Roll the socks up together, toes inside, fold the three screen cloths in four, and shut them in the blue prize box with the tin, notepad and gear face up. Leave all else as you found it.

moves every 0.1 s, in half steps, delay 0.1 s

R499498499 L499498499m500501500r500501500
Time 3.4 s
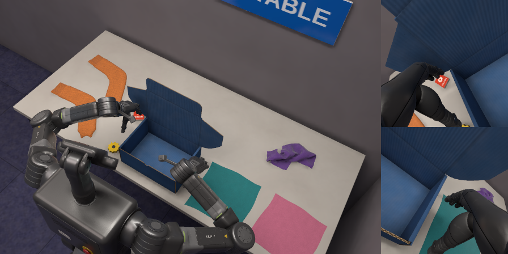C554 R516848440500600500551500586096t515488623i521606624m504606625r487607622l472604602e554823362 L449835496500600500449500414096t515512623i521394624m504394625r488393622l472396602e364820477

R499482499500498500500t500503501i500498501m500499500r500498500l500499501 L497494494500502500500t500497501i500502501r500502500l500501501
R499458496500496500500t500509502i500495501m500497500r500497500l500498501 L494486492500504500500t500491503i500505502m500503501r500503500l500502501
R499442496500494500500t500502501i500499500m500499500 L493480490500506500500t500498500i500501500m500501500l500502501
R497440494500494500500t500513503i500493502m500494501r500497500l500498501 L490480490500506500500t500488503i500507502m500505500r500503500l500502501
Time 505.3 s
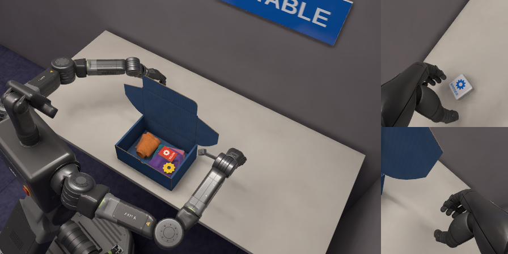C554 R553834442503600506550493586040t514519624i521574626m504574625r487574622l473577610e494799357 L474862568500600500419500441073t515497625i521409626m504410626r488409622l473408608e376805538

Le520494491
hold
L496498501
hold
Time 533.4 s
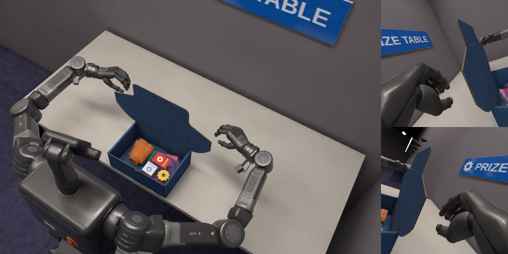C554 R544819467444569546471432567018t515530624i521563625m504564625r487564622l472566610e544814363 L438819531567568471427568494018t515470624i521437625m504437625r488436622l473434609e343813486

R521492510482522521500t500497500i500502500m500502500r500502500l500503500 L500490523473478507500t500502500i500497500m500498500r500498500l500498500
R521490510480524520500i500502500m500502500 L497490523473478507500t501502500m500498500r500498500l500498500
R520488508480524520500t500498500i500503500m500502500r500502500l500503500 L497490523475476509500t501502500i500498500m500498500r500498500l500498500
R518488507480522520500t500498500m500502500r500502500e506478489 L496488521475476509500t500503500i500498500m500497500r500497500l500497500
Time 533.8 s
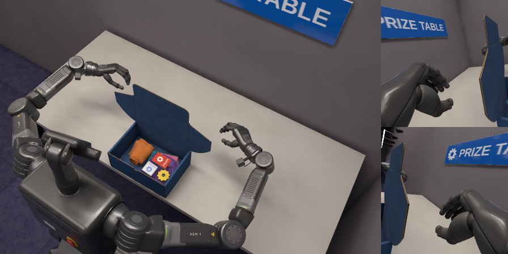C554 R548818469441566546493439579024t515527624i521566625m504566625r487567622l472569610e545812361 L438818536568566468427561470023t515472624i521434625m504434625r488434622l473432609e341811486

R518488507483522520500t500497500i500502500m500502500r500503500l500503500 L499488518473476507500i500498500
R520488508483522520500i500502500m500502500 L497488520473476507500t500503500i500497500m500497500r500497500l500497500
R518490507480524520500t500497500i500502500m500503500r500503500l500502500 L497488520475478509500
R518486507480524520500i500502500l500502500 L497486520475478509500t500503500i500497500m500497500r500498500l500497500
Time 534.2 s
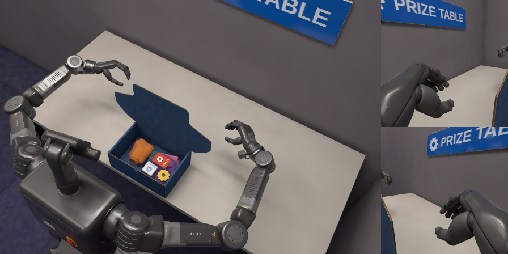C554 R552816471438564546515451586029t515525624i521569625m504569625r487570622l472572610e546808359 L438816540570564467431549447029t515475624i521431625m504431625r488430622l473429609e338807486

R517484506482522518500t500498500i500502500m500503500r500502500l500502500 L497486517473476507500r500498500
R517486506482522518500t500498500i500502500r500502500l500502500 L496486516473476507500t500503500i500498500m500498500r500497500l500497500
R514486506482524521500t501497500i500503500m500502500r500502500l500503500 L497486514473476507500i500498500m500498500
R514484506482524521500m500502500r500502500 L496484516475476509500t500503500i500497500m500498500r500498499l500498500e493464504
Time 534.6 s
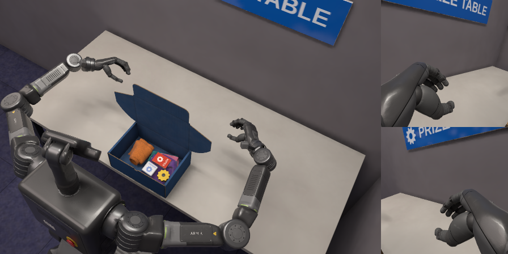C554 R556813473437562548535467588035t514522624i521572625m504572625r487572622l472574610e547803358 L437813544572561467439533428035t515478624i521428625m504428625r488427622l472425609e337802486

R513484504480522520500t500497500i500502500m500502500r500502500l500502500 L496484513475478509500m500498500r500498499l500498500
R514482503480522520500i500502500m500502500r500503500l500502500 L496482513473478507500t500503500i500498500m500497500r500498500l500497500
R513482504480522520500t500497500i500502500m500502500l500502500 L496482513473476507500i500498500r500498500
R511482503480524520500i500503500m500502500r500502500l500503500e504464501 L494482511473476507500t500503500i500498500m500497500r500497500l500498500
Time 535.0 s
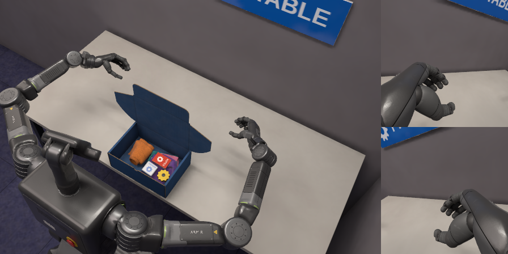C554 R559810474436559550552486584041t515519624i521575625m504575625r487575622l472577610e548797358 L437811548574559467450515414041t515481624i521425625m504425625r488425621l472422610e336796486

R508484503483522520500i500502500m500502500e503466503 L496482510476478507500i500498500r500498500
R506488500490514513500 L497488506484486504500m500499500
hold
L500500497499500501500
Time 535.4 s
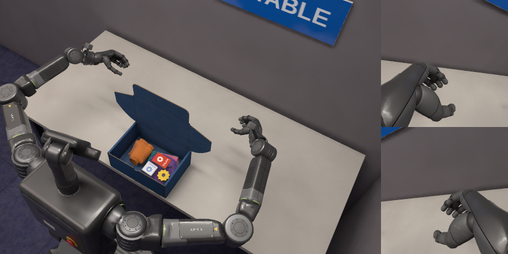C554 R561808475436557552563500578044t515517624i521577625m504577625r487577622l472579610e549793358 L436808550576557469462501408045t514483624i521423625m504423626r487423621l472421610e336792487

hold
hold
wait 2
L499498496
R499498499
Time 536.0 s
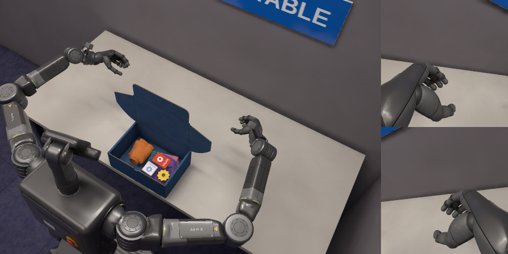C554 R561808475436557552563500578044t515517624i521577625m504577625r487577622l472580610e549793358 L436808549576557468461500408045t514483624i521423625m504423626r487423621l472421610e336792487

hold
hold
B496500500
B484500500
L497494494 B468500501
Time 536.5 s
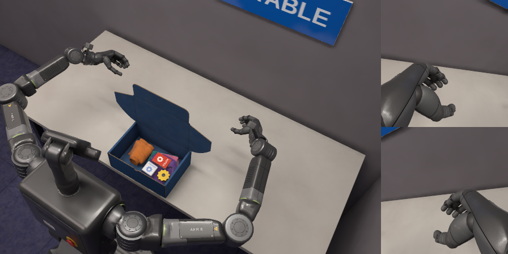C554 R560809475436557552563500578044t515517624i521577625m504577625r487577622l472580610e547793356 L436809549575557468461500408045t514483624i521423625m504423626r487423621l472421610e334792484

B455500501
R490486484 B449500501
B449500500
B457500500
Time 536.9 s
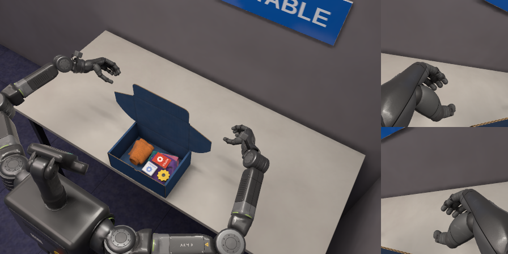C554 R548807457436557552563500578045t515517624i521577625m504577625r487577622l472580610e536793338 L424807531576557469461501408045t514483624i521423625m504423626r487423621l472421610e322792466

B472500501
B488500501
hold
hold
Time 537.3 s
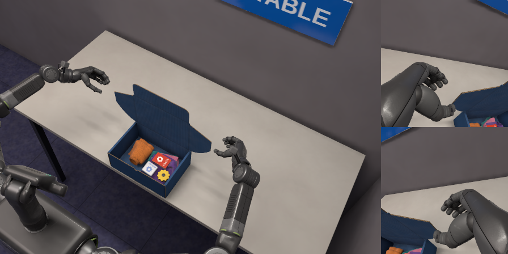C554 R543807449436557552563500578045t515517624i521577625m504577625r487577622l472580610e532793333 L419807522576557469462501408046t514483624i521423625m504423626r487423621l472421610e319792460

hold
hold
hold
hold
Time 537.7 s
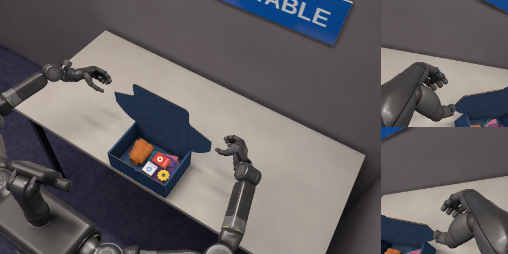C554 R544808450436557551563500578045t515517624i521577625m504577625r487577622l472580610e532793332 L419808523576557469462500408046t514483624i521423625m504423626r487423621l472421610e318792460

hold
hold
R486506508l500499500 L516506490t501499500m500501500
R470514513t500501500 L530514482500502500500r500501500
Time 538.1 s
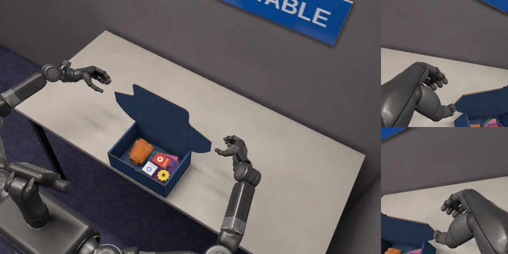C554 R544808450436557552563500578045t515517624i521577625m504577625r487577622l472580610e532793333 L420808523576557469462500408045t515483624i521423625m504423626r487423621l472421610e319792460

R463520517500498500500i500499500m500499500 L540520477500504500500i500501500
R465520518i499500500r500499500 L540520480i500501500r500501500l500501500
R469516520t500504500i500498500m500498500l500499500 L538518482500502500500t500495500i500502500m500502500
R472514517500498500500t500500501i500499500m500499500 L534514483500502500500t500499500m500501500r500501500
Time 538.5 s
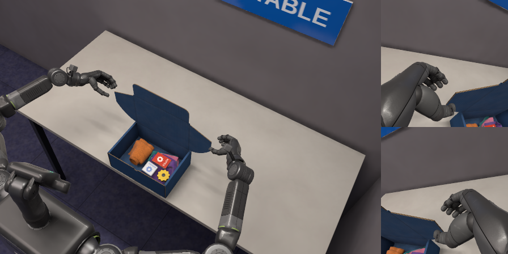C554 R537812454435557551562500578043t515518624i521576625m504576625r487576622l472579610e532794335 L428812519575557467460500408044t515483624i521424625m504424625r488424622l472422610e322794462

R476512513t500504500i500497500m500498500 L530512484500504500500t500496500i500502500m500502500
R479512510t499500500i500499500m500499500r500499500 L524510487t499500500i500501500m500501500r500501500l500501500
R483508506t500499500l500499500 L516506490500502500500t500501500
R489504503500498500500t500498500 L510504493500502500500
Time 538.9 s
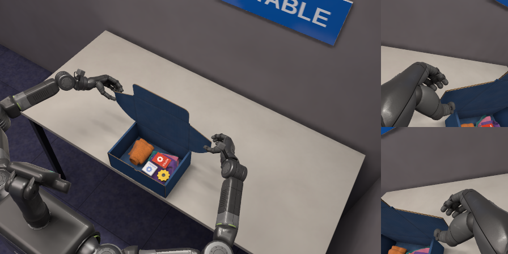C554 R532815457435557550561500579039t515521624i521574625m504574625r487575622l472578610e532795336 L433815517574557465458500409039t515480624i521426625m504426625r488425622l472423610e325795463

Lt500501500
hold
R499498499
Rt500503500i500499500m500499500r500497500l500497500 Lt500499500m500501500r500503500l500503500
Rt501513498i500494499m500497499 Lt501491498i500505499m500503499
